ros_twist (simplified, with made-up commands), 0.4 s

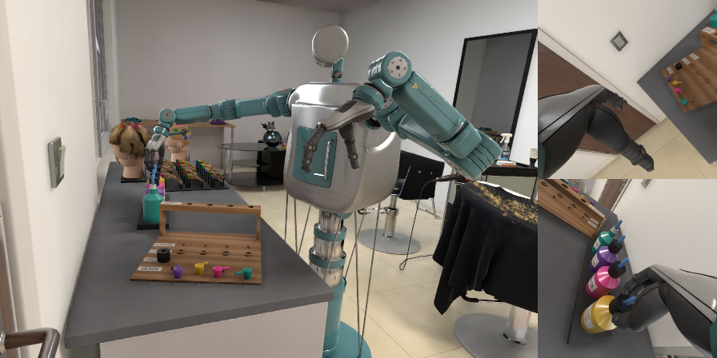R 507 -523 151, 1 0 -100, 81 58 0, 32, tips 15 21 124, 24 69 125, 7 67 126. L 438 381 339, 0 0 -100, -97 26 0, 96, tips 15 12 123, 21 -106 124, 4 -106 125. Base. Camera 976 883 476, -58 -78 -24, -81 59 6

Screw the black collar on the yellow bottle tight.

right_twist: {linear: {x: 0.001, y: -0.001, z: -0.002}, angular: {x: 0.00, y: 0.02, z: -0.39}}
right_gripper: {position: 0.029}
right_thumb: {thumb_x: 0.000, thumb_y: 0.000, thumb_z: 0.000}
right_index: {index_x: 0.000, index_y: -0.012, index_z: 0.000}
right_middle: {middle_x: 0.000, middle_y: 0.003, middle_z: 0.000}
left_twist: {linear: {x: 0.000, y: 0.000, z: 0.000}, angular: {x: 0.00, y: 0.00, z: 0.00}}
left_gripper: {position: 0.096}
left_thumb: {thumb_x: 0.000, thumb_y: 0.000, thumb_z: 0.000}
left_index: {index_x: 0.000, index_y: 0.000, index_z: 0.000}
left_middle: {middle_x: 0.000, middle_y: 0.000, middle_z: 0.000}
cmd_vel: {linear: {x: 0.000, y: 0.000}, angular: {z: 0.000}}
